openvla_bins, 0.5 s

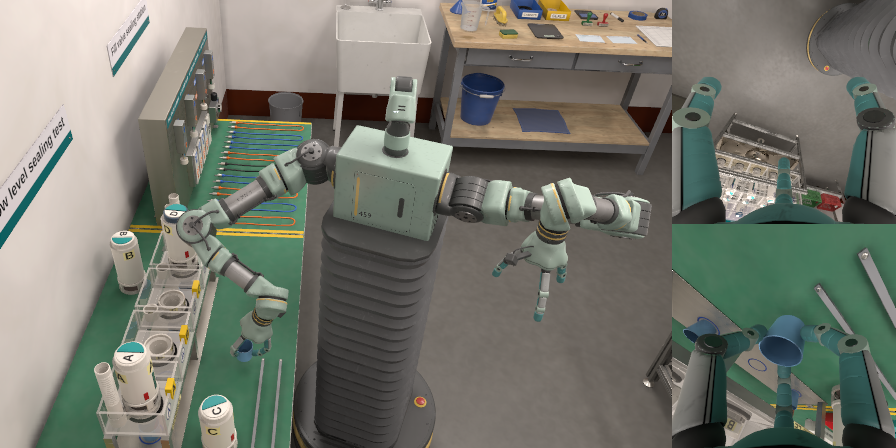R -259 353 1721, -39 66 64, 25 74 -62, 46, tips 0 -30 147, 25 15 146, -28 17 146. L 430 140 1322, -5 78 63, -82 -39 42, 142, tips 0 82 147, 71 -41 147, -71 -41 147. Base. Camera 1447, 5 -78 -63

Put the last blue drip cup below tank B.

67 163 105 133 90 118 55 128 128 128 128 128 128 128 128 128 128 128 128 128 128 128 255 128 128 128 128 128 128 128 128 128 128 128 128
